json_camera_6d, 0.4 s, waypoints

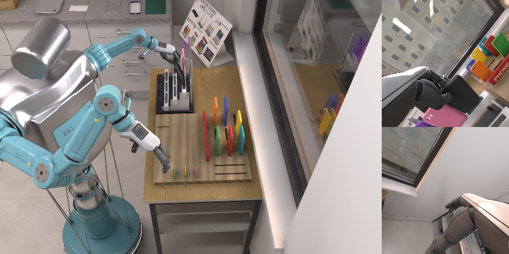R -120 91 1071, 1 67 75, 84 40 -36, 96, tips 15 -12 123, 21 106 124, 4 106 125. L -86 -327 1844, 32 53 78, -95 15 29, 0, tips 17 -45 121, 22 -57 123, 4 -55 124. Base. Camera 1466, 0 -67 -75
{"right": {"position": [-0.120, 0.091, 1.071], "rotation": [0.536, -0.632, 0.559, 0.844, 0.397, -0.360], "gripper": 0.096, "thumb": [0.015, -0.012, 0.123], "index": [0.021, 0.106, 0.124], "middle": [0.004, 0.106, 0.125]}, "left": {"position": [-0.086, -0.327, 1.844], "rotation": [-0.034, 0.832, -0.554, -0.947, 0.151, 0.285], "gripper": 0.000, "thumb": [0.017, -0.045, 0.121], "index": [0.022, -0.057, 0.123], "middle": [0.004, -0.055, 0.124]}, "base": [0.000, 0.000, 0.000]}

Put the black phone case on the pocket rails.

{"right": {"position": [-0.120, 0.091, 1.071], "rotation": [0.536, -0.632, 0.559, 0.844, 0.397, -0.360], "gripper": 0.096, "thumb": [0.015, -0.012, 0.123], "index": [0.021, 0.106, 0.124], "middle": [0.004, 0.106, 0.125]}, "left": {"position": [-0.090, -0.323, 1.847], "rotation": [-0.039, 0.828, -0.559, -0.951, 0.142, 0.276], "gripper": 0.000, "thumb": [0.017, -0.054, 0.117], "index": [0.021, -0.052, 0.122], "middle": [0.004, -0.051, 0.121]}, "base": [0.000, 0.000, 0.000]}
